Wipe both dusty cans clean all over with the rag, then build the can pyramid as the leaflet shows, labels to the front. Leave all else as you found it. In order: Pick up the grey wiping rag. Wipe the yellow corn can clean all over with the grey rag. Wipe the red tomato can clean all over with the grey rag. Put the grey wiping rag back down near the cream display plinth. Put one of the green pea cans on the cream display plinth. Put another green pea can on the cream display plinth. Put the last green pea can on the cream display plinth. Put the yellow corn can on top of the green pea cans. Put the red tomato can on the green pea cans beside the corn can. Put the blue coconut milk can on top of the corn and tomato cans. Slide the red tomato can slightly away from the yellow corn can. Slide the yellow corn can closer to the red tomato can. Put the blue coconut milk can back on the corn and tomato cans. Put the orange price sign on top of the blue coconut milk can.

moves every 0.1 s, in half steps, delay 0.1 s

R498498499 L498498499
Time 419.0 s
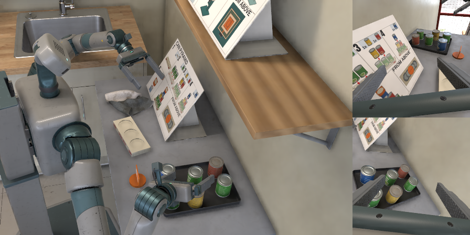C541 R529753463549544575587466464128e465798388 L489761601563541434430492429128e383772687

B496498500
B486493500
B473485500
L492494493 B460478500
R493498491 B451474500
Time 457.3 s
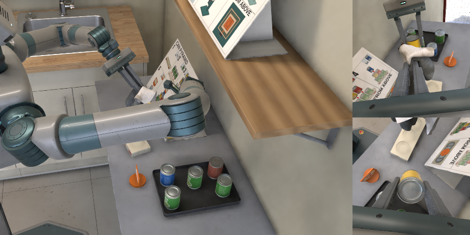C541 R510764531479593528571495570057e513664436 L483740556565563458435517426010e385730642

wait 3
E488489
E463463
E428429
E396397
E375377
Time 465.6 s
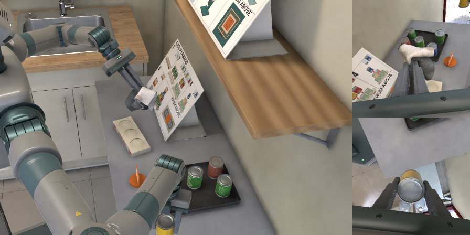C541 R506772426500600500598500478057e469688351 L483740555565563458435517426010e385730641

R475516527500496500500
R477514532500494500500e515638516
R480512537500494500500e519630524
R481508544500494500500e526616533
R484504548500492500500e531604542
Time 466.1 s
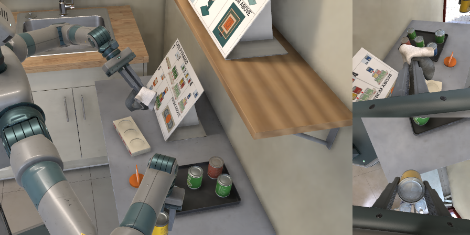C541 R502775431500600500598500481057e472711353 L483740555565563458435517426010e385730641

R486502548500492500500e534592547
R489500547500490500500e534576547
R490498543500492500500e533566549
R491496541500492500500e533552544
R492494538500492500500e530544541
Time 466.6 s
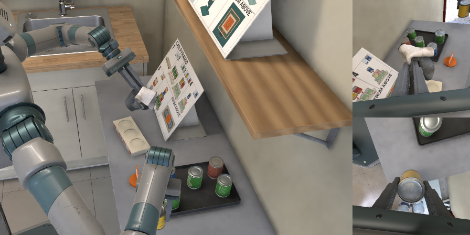C541 R500776440500600500599500486057e478725361 L483740555565563458435517426010e385730641

R494494532e527534538
R497494526500494500500
R497494518
R496494511
hold
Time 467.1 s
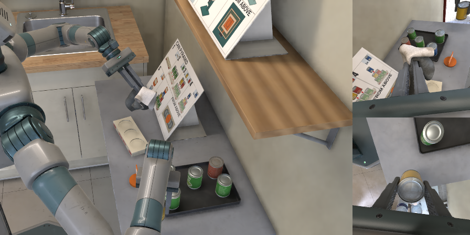C541 R500775446500600500600500490057e481730366 L483740555565563458435517426010e385730641

R497496503
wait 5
R497496501
hold
hold
R497536501e498494495
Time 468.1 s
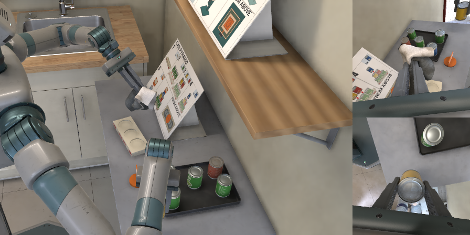C541 R500775446500600500600500490057e482731367 L483740555565563458435517426010e385730641

R497576503499500497500e490502492
R497604501
R497606501
R496592499
R496576499
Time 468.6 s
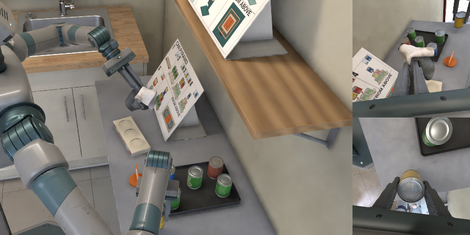C541 R500792447500600500600500490057e479733365 L483740555565563458435517426010e385730641

R496558499
R498546499
R497532501
R497522501
hold
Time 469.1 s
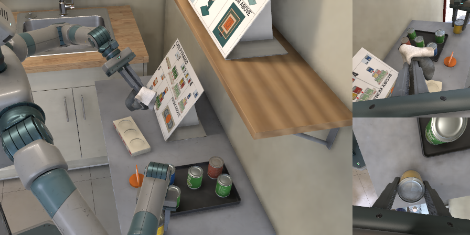C541 R500802447500600500600499490057e477736365 L483740555565563458435517426010e385730641

R497504501500500500515
R498500499500500500513
R498500499
hold
R498498499500506500500
R496498499500544500500
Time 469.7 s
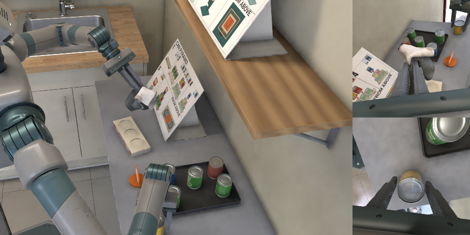C541 R500803447500600500600500490070e477737365 L483740555565563458435517426010e385730641

R496498499500586500500
R496498500500620500500
R497498501501638498500
R498498499501644498500
R498498499501646498500
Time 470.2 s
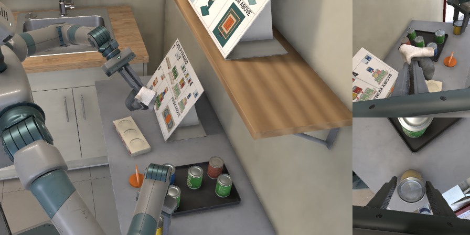C541 R500803447500600500575500434070e475741366 L483740555565563458435517426010e385730641

R498498499500646500500
R498498499500638500500
R497498501500602500500
R498498499498560499500
hold
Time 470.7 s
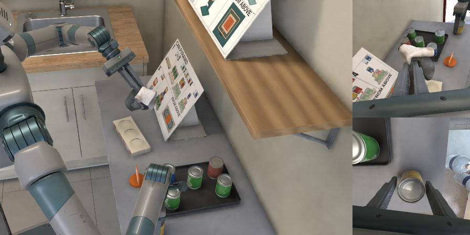C541 R500803446500600500497500400070e472746367 L483740555565563458435517426010e385730641

R498498499
hold
hold
R497498501500500500460
R497498501500500500460
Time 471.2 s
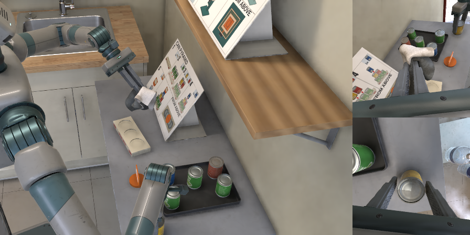C541 R500803446500600499491499400068e472747367 L483740555565563458435517426010e385730641

R497498501500500500460
R498498499501500498490
R497492501501500498490
R498464499502500501490e517472496
R497426501e532448495
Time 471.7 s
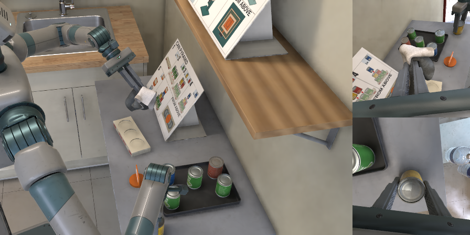C541 R500802447500600500491500400057e472746367 L483740555565563458435517426010e385730641

R500386506502502501500e551418495
R499364519503508503500e564408507
R504368553510520508500e572432531
R509384589516532514500e579456557
R514408623521544523500e583474580
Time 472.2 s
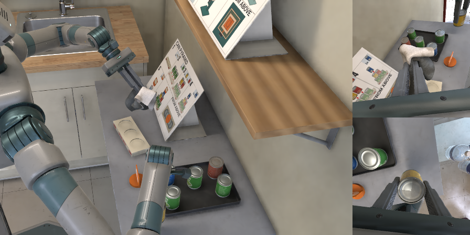C541 R501780453498600504482503402057e484732370 L483740555565563458435517426010e385730641

R519424644524550526500e582488595
R519434654523554530500e577506603
R520438657522556532500
R520440659522556534500
R520440657521554536500
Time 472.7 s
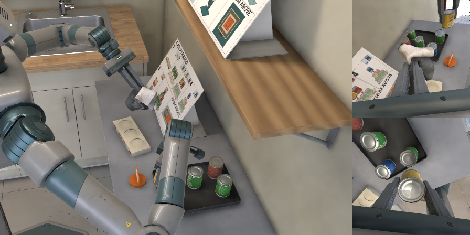C541 R505767481482596522448510415057e499733389 L483740555565563458435517426010e385730642

R520440657518552537500
R520440657518552539500
R520438657514552542500
R520438657514550544500
R519438654511548545500
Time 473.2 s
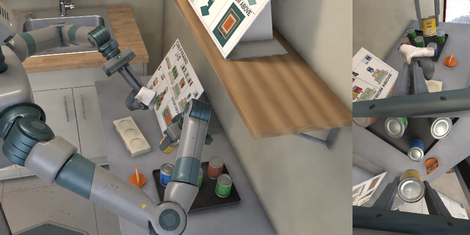C541 R510756512468586540421499439057e507737413 L483740555565563458435517426010e385730641

R518442647509544544500
R513456607507532533500
R507472562506520519500
hold
hold
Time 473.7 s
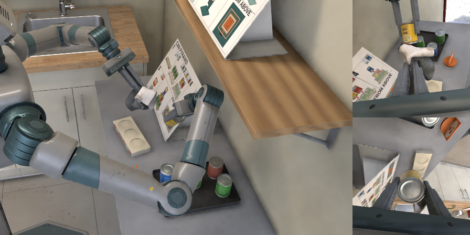C541 R512748532461577551411484456057e510737428 L483740556565563457435517426010e385730642

hold
hold
hold
hold
hold
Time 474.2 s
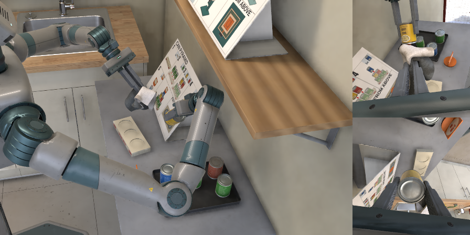C541 R513748532461576552411484457057e510738428 L483740556565563458435517426010e385730642

hold
hold
hold
hold
hold
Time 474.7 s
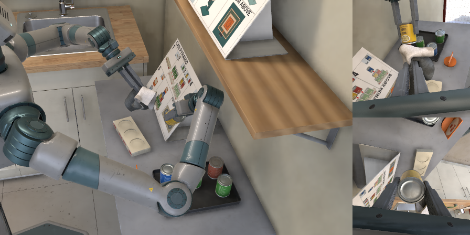C541 R512748532461576552411484457057e510738428 L483740556565563458435517426010e385730642

hold
hold
hold
hold
hold
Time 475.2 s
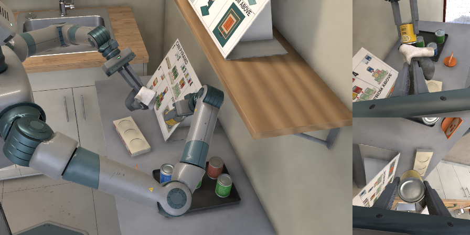C541 R512748532461576552411484457057e510738428 L483740556565563458435517426010e385730642

hold
R498498499501496498500 L525512479497500497500
R498500499503494499500 L551526459494502493500
R500500500503494499500 L576538441493502491500
L586542434492502488500
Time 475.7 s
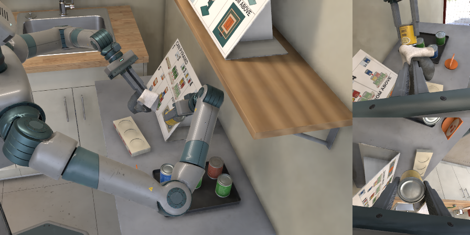C541 R512749532460576551412485455057e510738428 L489743551566560456435517426010e390735638

R498498499501498498500 L586542434492502488500e561560444
R496496499 L579534436493500489500e561550446
L568500438501498498500
R496496499499502502500 L560458437508496507500
R498496499491518512500 L563406423519494522500
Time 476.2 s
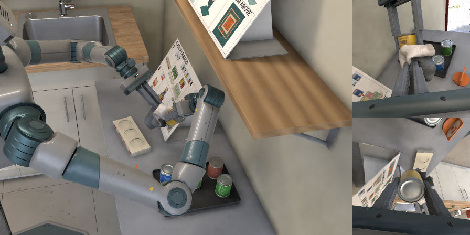C541 R513749532461576551412486454057e510738428 L504747539569557454436517425010e405741628

R498496499485532522500 L564378415526494529500
R496496500485536524500 L535426447516496519500
R493496502489528519500 L494506498501500498500
R492496504499504502500 L453582551482504478500
R489494511509480486500 L433614577473508471500
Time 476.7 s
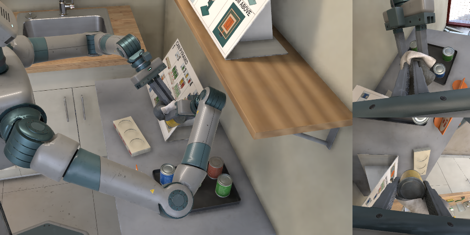C541 R513750530461576552408473470057e510738427 L510738532565564460436518425010e419731622

R495490509518462475500e498504516 L457566546486506486500e399576541
R497492503524454470500 L502486488504500506500e527476491
R499494497523458472500 L544412433519496522500e641386442
R501496492521464478500 L560386414526494529500
R498496495517470483500 L531440450515496516500
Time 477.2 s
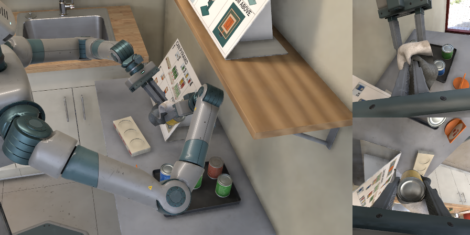C541 R513749531461577551416493446057e509738429 L510738532564565459436517425010e421730621

R494494500514474484500 L488516508498500495500
R492494505513476483500 L449586562482504478500
R490492509513476483500 L430614589474506471500
R493492506512476485500 L460562549487504484500
R496494499512478485500 L505488487503500503500
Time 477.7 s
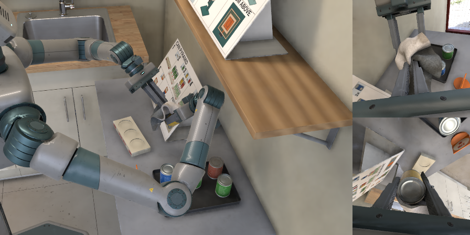C541 R512749532461577551426507433057e509739429 L505747539569557454436517425010e406741627

R500494494510484491500 L539426442517496517500
L548406428523496525500
L539418440523494525500
R495494502503496499500 L529438457521494525500
R492494505503496497500 L533480469515496516500
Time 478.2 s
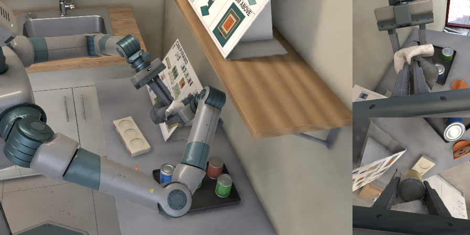C541 R513749531460576551431513428057e509739429 L512734529561570464436517425010e428723617

L546522474509498510500
R496496500503496497500 L555548472
R498496499 L555556472
R498494499503496497500 L526528486
L491496507
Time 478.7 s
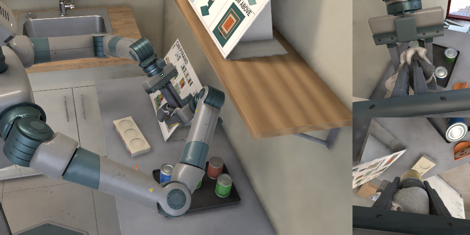C541 R513750531460576551434515427057e509739429 L522739523558575467436517425010e436722608

R493490502501496496500 L463470525
R493492502501496496500 L451460533
R498494499501496496500 L471476521
R501496498503496497500 L502504501
L531532480
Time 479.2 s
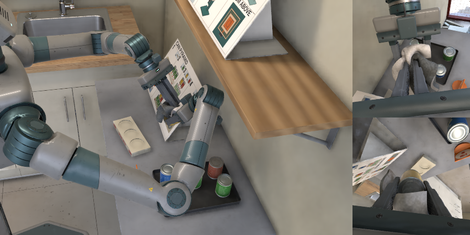C541 R512749532461576551436517425057e509739429 L517735527559574467436517425010e433720612

R501496496503496499500 L543544471
R499494497503496497500 L521524484
L487494506
R493492502503496497500 L456460522
R493492502501496496500 L436440529e476466540
